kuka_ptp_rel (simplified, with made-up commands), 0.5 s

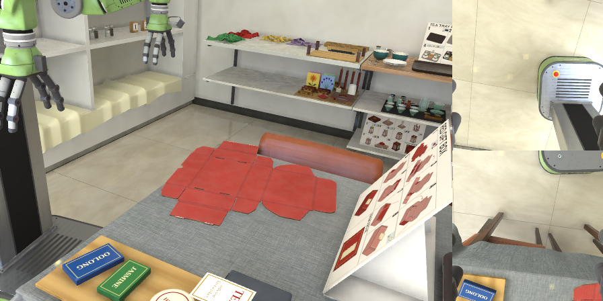R joints 23 -41 62 90 124 143 10, 338 -310 230, 0 0 -100, 0 100 0, 126, tips 18 -74 147, 18 74 147, -18 74 147, -18 -74 147. L joints 25 -41 66 87 59 -147 125, 345 319 248, 0 0 -100, 0 -100 0, 126, tips 18 74 147, 18 -74 147, -18 -74 147, -18 74 147. Torso joints 845. Base. Camera 978 -974 551, -24 87 -42, 95 30 6

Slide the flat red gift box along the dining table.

R: PTP_REL {A1 -6.03, A2 1.16, A3 2.16, A4 -1.42, A5 -1.36, A6 0.69, A7 -2.58}
R: GRIP(113.2)
R: SET_thumb({thumb_x 0.0, thumb_y 12.0, thumb_z 0.0})
R: SET_index({index_x 0.0, index_y -11.0, index_z 0.0})
R: SET_middle({middle_x 0.0, middle_y -11.0, middle_z 0.0})
R: SET_ring({ring_x 0.0, ring_y 11.0, ring_z 0.0})
L: PTP_REL {A1 0.01, A2 0.05, A3 -0.02, A4 -0.05, A5 0.00, A6 0.00, A7 -0.01}
L: GRIP(112.9)
L: SET_thumb({thumb_x 0.0, thumb_y -12.2, thumb_z 0.0})
L: SET_index({index_x 0.0, index_y 12.2, index_z 0.0})
L: SET_middle({middle_x 0.0, middle_y 12.2, middle_z 0.0})
L: SET_ring({ring_x 0.0, ring_y -12.2, ring_z 0.0})
